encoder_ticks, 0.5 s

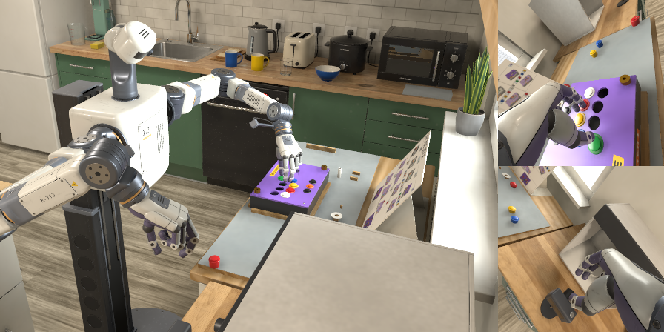R joints 98 95 -67 105 103 -84 -8, 423 -479 316, 0 0 -100, 94 35 0, 35, tips 15 22 124, 23 72 126, 6 72 125, -10 41 66, -21 39 60. L joints 76 81 -83 114 108 -45 -33, 476 286 111, 7 -10 -99, -55 83 -12, 45, tips 15 -16 126, 24 -76 125, 6 -76 125, -10 -40 66, -21 -39 59. Torso joints 701. Camera 796 -1180 897, -26 85 -45, 95 31 2
3163,3134,1291,3242,3223,1094,1960,35,15,22,124,23,72,126,6,72,125,-10,41,66,-21,39,60,2913,2973,1099,3350,3273,1536,1667,45,15,-16,126,24,-76,125,6,-76,125,-10,-40,66,-21,-39,59,701

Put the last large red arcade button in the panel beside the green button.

3164,3134,1293,3242,3223,1091,1960,35,16,21,125,24,73,126,6,72,125,-10,41,65,-21,39,60,2977,2846,1052,3507,2954,1534,2128,45,15,-17,125,24,-76,125,6,-76,125,-10,-40,66,-21,-40,59,700
